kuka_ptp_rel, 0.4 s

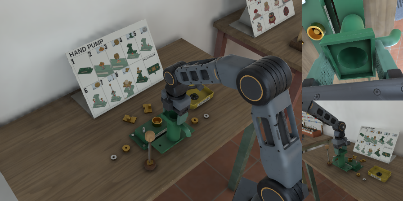R joints 24 23 103 0 55 87, 470 -184 167, -1 0 -100, -93 36 1, 62. Torso joints 484. Camera 161 577 1009, 34 -64 -69, -88 -47 0

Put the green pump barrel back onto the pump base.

PTP_REL {A1 -0.31, A2 7.24, A3 -17.26, A4 0.01, A5 9.98, A6 0.30}
GRIP(52.0)
